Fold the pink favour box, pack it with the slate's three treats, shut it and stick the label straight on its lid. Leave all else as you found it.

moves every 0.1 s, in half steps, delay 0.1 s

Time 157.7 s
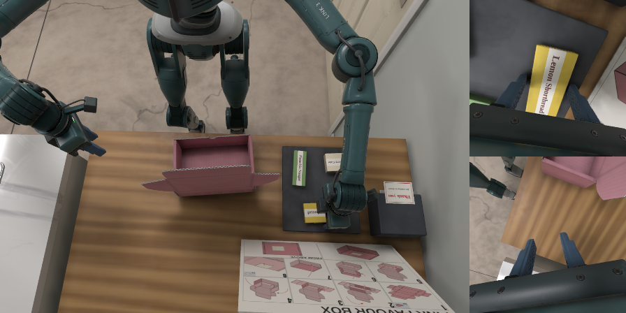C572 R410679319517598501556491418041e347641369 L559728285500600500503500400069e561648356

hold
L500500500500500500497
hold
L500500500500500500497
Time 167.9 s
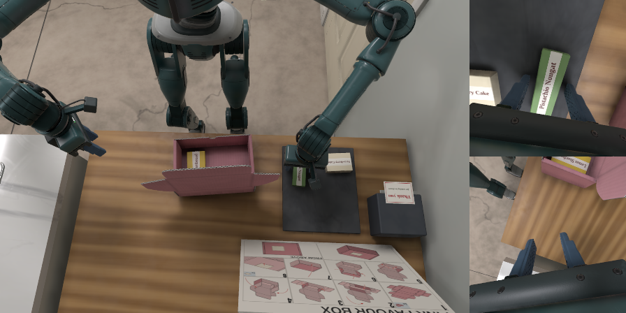C572 R410679319517598501556491418041e347642369 L542728318500600500401500511059e581642375

hold
L500500500500500500497
hold
L500500500500500500497
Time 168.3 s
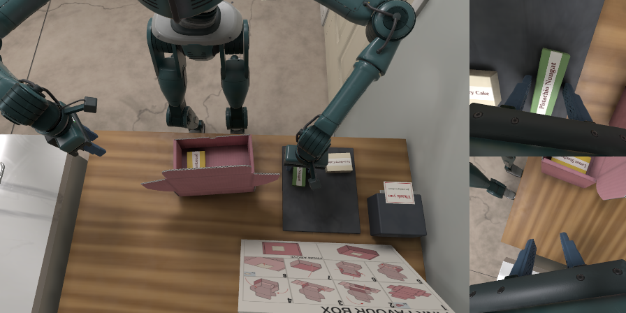C572 R410679319517598501556491418041e347642369 L542728318500600500401500511053e581642375

hold
L500500500500500500497
hold
L500500500500500500497
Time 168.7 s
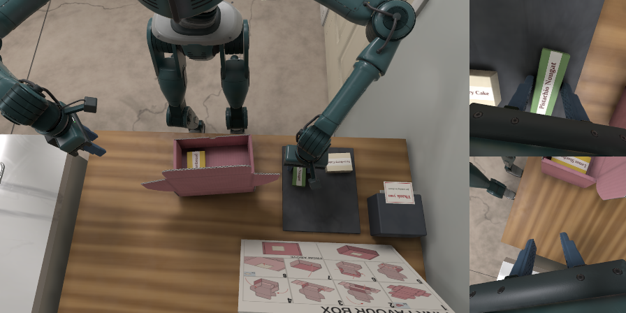C572 R410679319517598501556491418041e347642369 L542728318500600500401500511047e581642375

hold
L500500500500500500497
hold
L500500500500500500497
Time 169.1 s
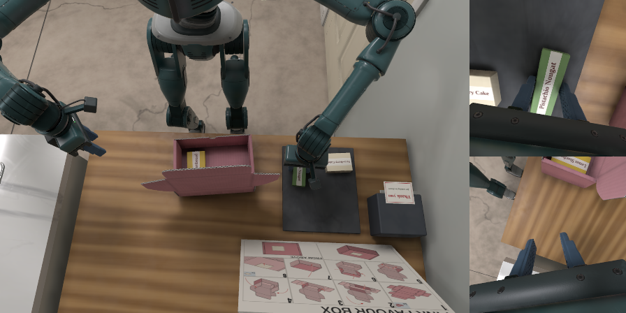C572 R410679319517598501556491418041e347642369 L542728318500600500401500511041e581642375

hold
L500500500500500500497
hold
L500500500500500500497
hold
L500500500500500500497
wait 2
L500472500
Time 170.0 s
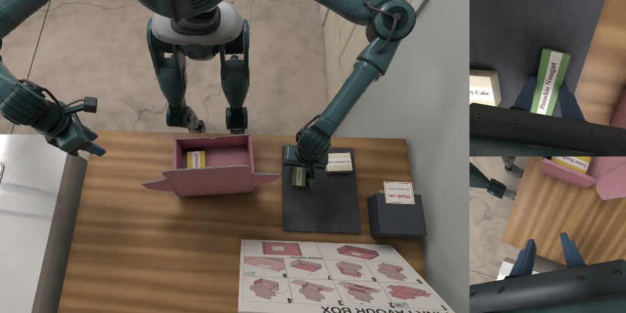C572 R410679319517598501556491418041e347642369 L542728318500600500401500511037e581642375

L500442500
L498414500
L494404501500498500500
L469410505500496500500
